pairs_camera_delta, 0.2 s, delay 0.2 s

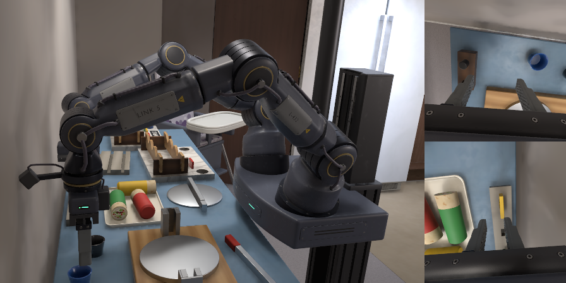R -380 118 1193, -5 96 29, -96 3 -28, 28. L -235 193 763, -6 96 29, -31 -29 90, 69. Base. Camera 590, 6 -96 -29

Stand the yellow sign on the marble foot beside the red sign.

R: position x=-13 y=+34 z=-5 rotation rx=-0.1 ry=-0.1 rz=+0.4 | L: position x=+0 y=+0 z=+0 rotation rx=+0.0 ry=+0.0 rz=+0.0 | base forward=+0 left=+0 turn_left=+0.0
